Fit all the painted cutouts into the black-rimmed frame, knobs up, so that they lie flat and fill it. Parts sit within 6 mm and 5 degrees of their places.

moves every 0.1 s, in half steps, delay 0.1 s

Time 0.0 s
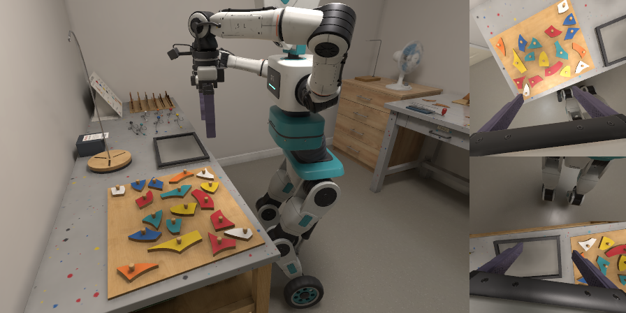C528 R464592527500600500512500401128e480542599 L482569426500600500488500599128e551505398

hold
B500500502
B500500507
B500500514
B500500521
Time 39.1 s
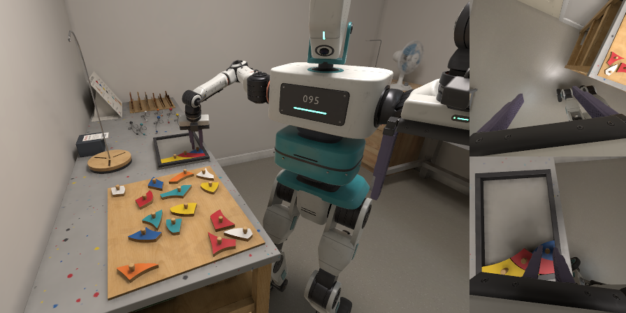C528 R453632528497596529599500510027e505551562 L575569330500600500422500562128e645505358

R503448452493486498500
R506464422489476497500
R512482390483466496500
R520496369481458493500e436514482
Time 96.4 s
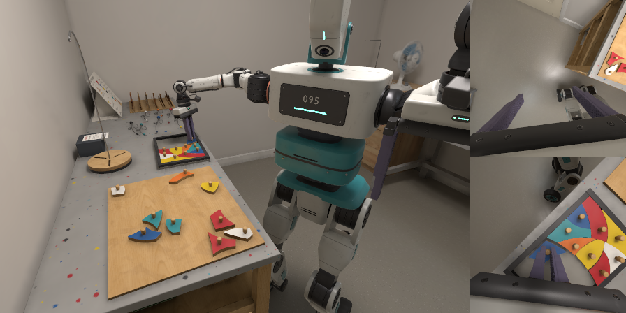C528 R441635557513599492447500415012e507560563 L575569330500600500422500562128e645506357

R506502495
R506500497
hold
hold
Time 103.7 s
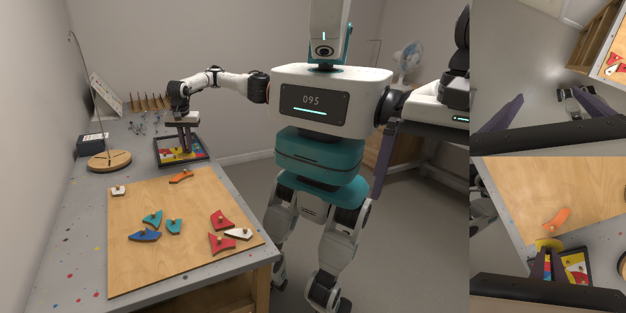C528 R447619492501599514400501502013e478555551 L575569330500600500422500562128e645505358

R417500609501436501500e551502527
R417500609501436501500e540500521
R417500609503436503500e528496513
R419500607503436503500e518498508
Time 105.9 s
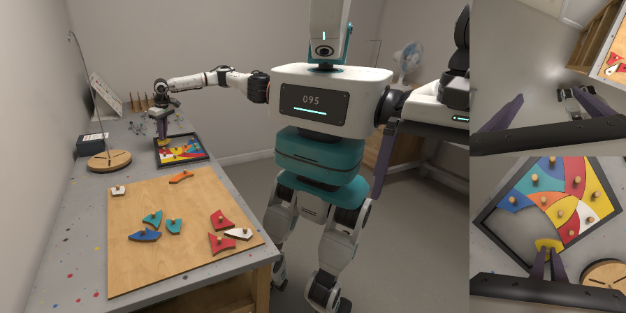C528 R406630546487599507454500411013e489556557 L575569330500600500422500562128e645505358

R500522500
R500518500
R499514499
R497510497
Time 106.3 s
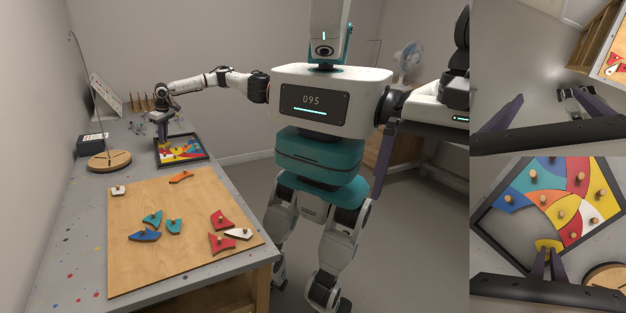C528 R406634546487599507454500411013e488556556 L575569330500600500422500562128e645505358

R496506498
R496502498
R497500497
R499500499
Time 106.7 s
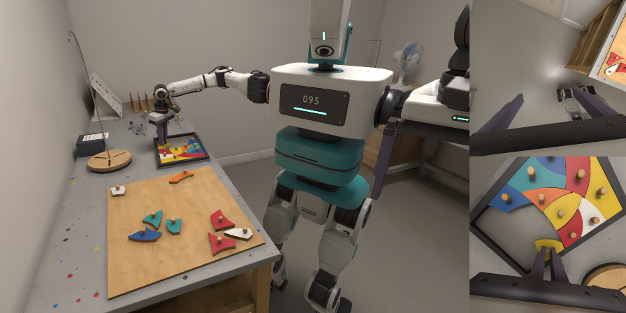C528 R406636546487599507454500411013e487556556 L575569330500600500422500562128e645505358

hold
hold
R499500499499500501513
Re504506502
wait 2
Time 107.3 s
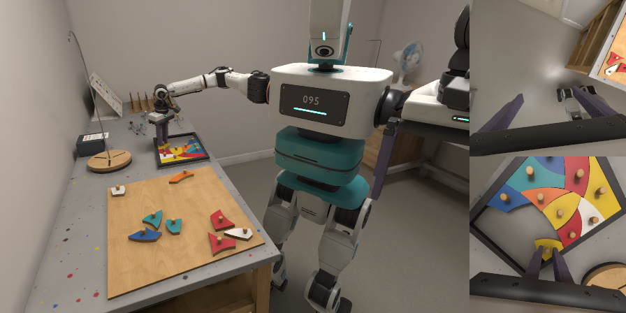C528 R405636546486599506454499411026e487557556 L575569330500600500422500562128e645506358

hold
hold
R501488501
R500472500
R502452496501502499500
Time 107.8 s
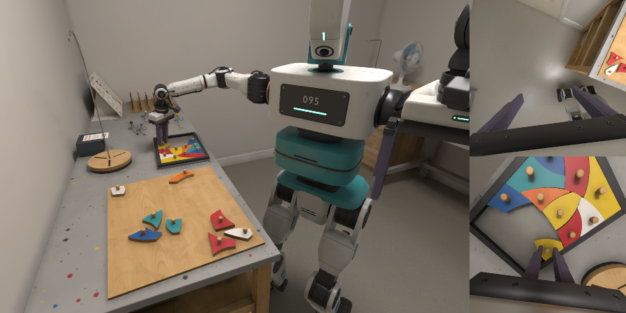C528 R405635546486599506454499411026e488557556 L575569330500600500422500562128e645506358

R505440485500506500500e501494501
R512448462500516500500e504498502
R521462436500528500500e496496498
R529480407501540499500e481494490
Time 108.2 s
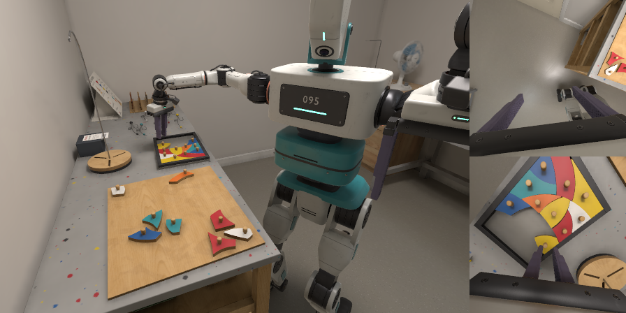C528 R407623542487599507449499414026e488555557 L575569330500600500422500562128e645505358

R536494387500550497500e470498484
R538500375499556499500e457500476
R541502372497558500500e448498469
R543502371499558499500e440498460
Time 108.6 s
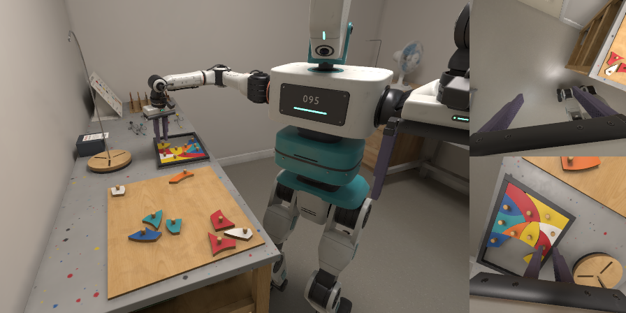C528 R414621519490599512422500437026e482555553 L575569330500600500422500562128e645505358

R543500371499556499500e433500449
R541500369499556499500
R540500371500558500500
R540500371499558501500
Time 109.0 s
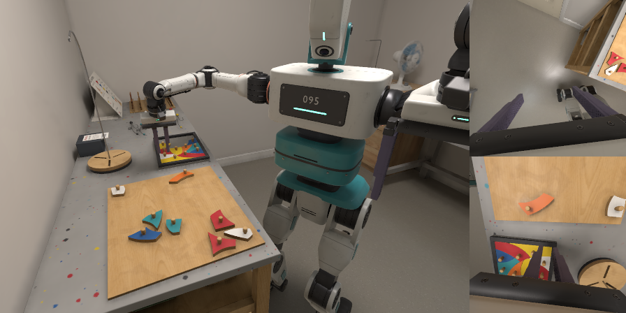C528 R423621491496599515403500475026e468554543 L575569330500600500422500562128e645506358

R541500372497558500500
R541500372497558500500
R540500371499558499500e446496403
R541500369499558499500e455492395 Le500496500
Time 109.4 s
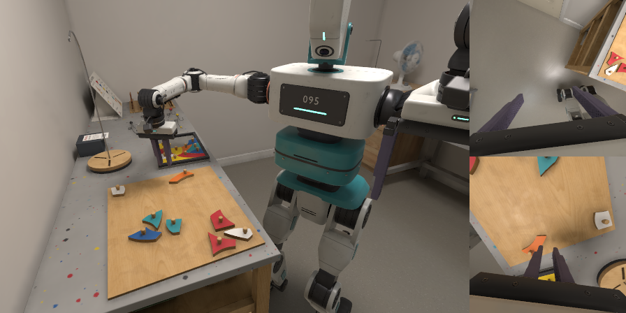C528 R432621463502599515402500518026e454554524 L575569330500600500422500562128e645505358

R541500369499558501500e465494397
R541500372499556501500e473498395
R541500372497556500500e482498393
R538500375497556500500
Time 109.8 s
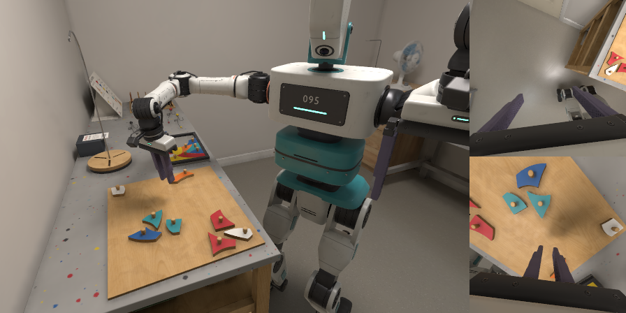C528 R441621434509599513418500557026e446553500 L575569330500600500422500562128e645505358

R536500382499552501500
R531502403499544501500
R524506425499534501500
R514516450497522500500
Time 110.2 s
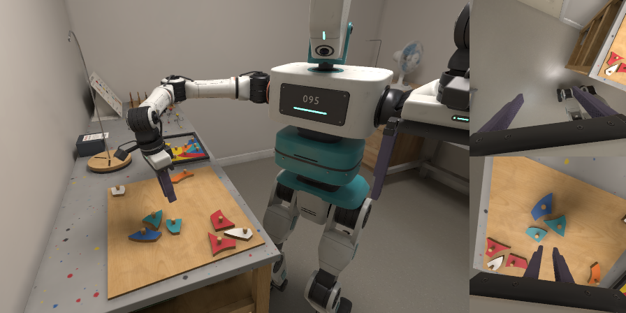C528 R449621409512599509445499584026e445553479 L575569329500600500422500562128e645505358

R509528471497512500500
R502532487499506501500
R500530497
R500522500
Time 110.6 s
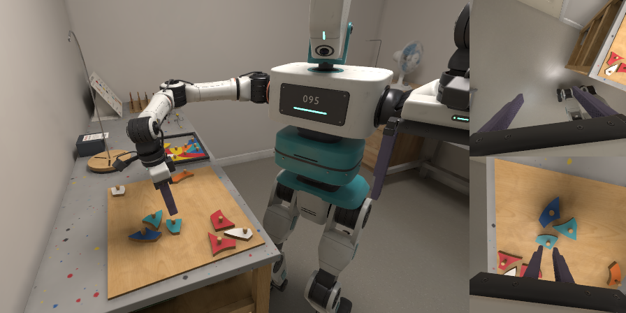C528 R452626402513599507455500589026e446555472 L575569330500600500422500562128e645505358

R499514501
hold
hold
hold
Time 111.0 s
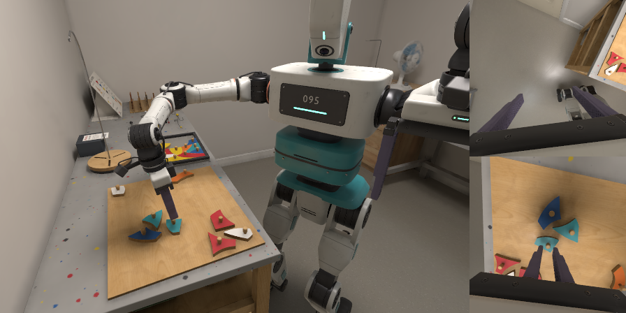C528 R452629402513599507455500589026e446557472 L575569330500600500422500562128e645505358

R499510499
R499522499
R499530499
R497530500
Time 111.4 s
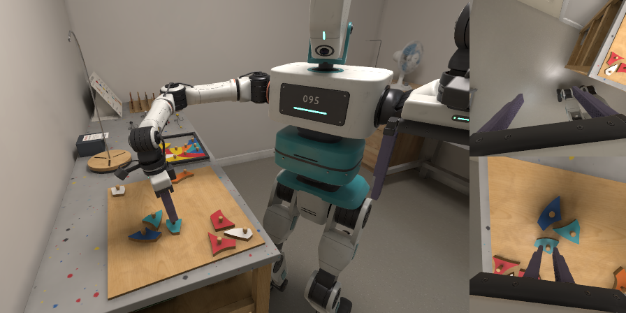C528 R451632402513599507455500589026e446558472 L575569330500600500422500562128e645505358

R499522501
R500512500
hold
hold
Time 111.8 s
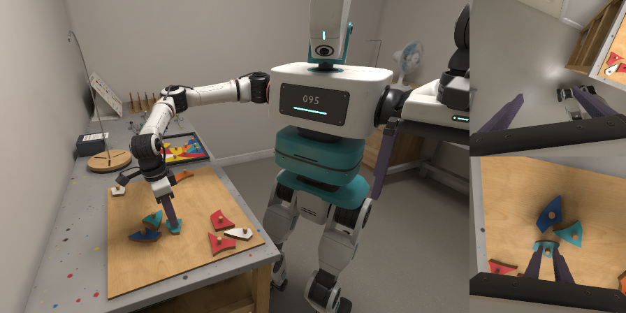C528 R451636402513599507455500589026e446560472 L575569330500600500422500562128e645505358

R500500500500500500474
hold
hold
hold
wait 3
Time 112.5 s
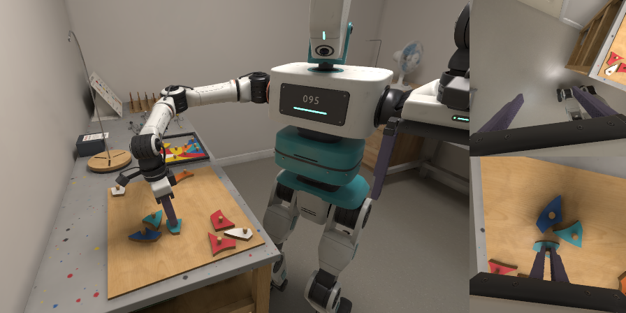C528 R451636402513599507455500589013e446560472 L575569330500600500422500562128e645505358

hold
R500486500
R500468500
R498446504500498500500
R496434514501496499500
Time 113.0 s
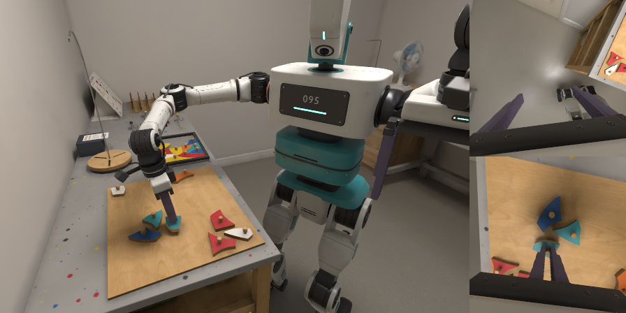C528 R451632402513599506455500589013e446558472 L575569330500600500422500562128e645505358

R489438536501488499500
R481454563500480500500
R469474595500470500500
R462490620501462499500e500490602
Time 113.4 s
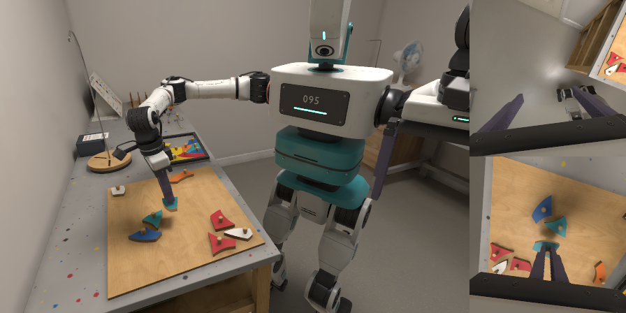C528 R448620412512599508445500584013e445554480 L575569330500600500422500562128e645505358

R459498631501458499500
R457500635501456499500
R455500636501456499500
R457500635501456499500
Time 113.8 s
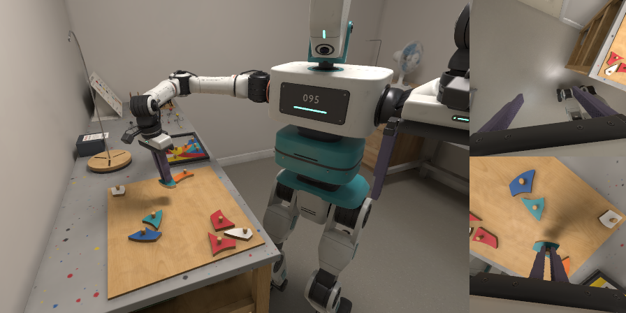C528 R439619440509599511422501562013e446552504 L575569330500600500422500562128e645505358

R457500635503456500500
R457500635503454500500
R457500635503454500500
R455500636500456500500e560506583
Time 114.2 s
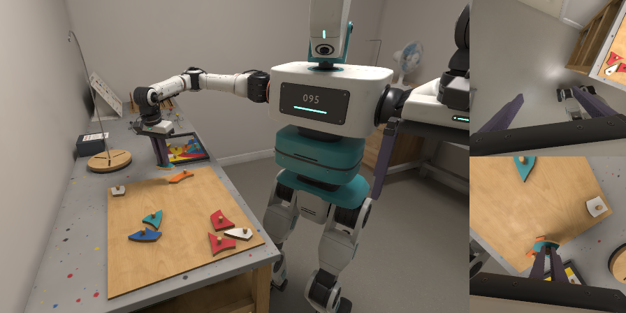C528 R429619470505599514405500532013e455553527 L575569330500600500422500562128e645505358

R455500636500456500500e562510576
R457500635501456501500e563510564 Le500504500
R457498635501454501500e558504553
R457500635503454500500e553500544
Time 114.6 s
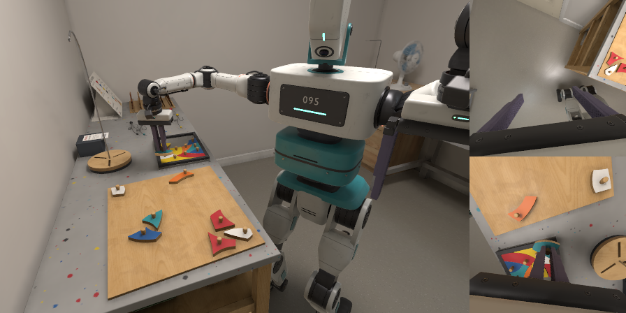C528 R419619500500599514400500500013e469554544 L575569330500600500422500562128e645506358

R455502636503456500500e548502535
R454500635501456501500e541504528
R456498633501454501500e533500522
R456500633501454501500e523498514
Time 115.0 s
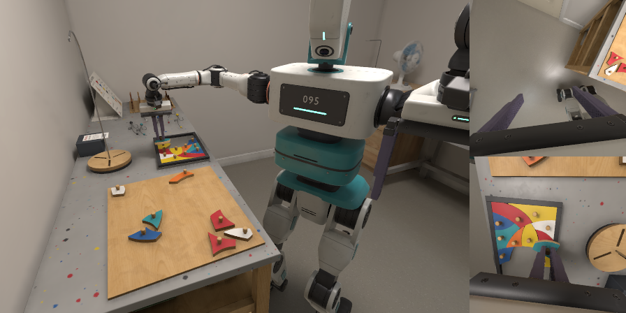C528 R410619529496599513405500467013e480555552 L575569330500600500422500562128e645506358

R457500629501456501500e511500506
R461502618501460501500e500500500
R468510596501468501500e489502494
R473520572503476500500
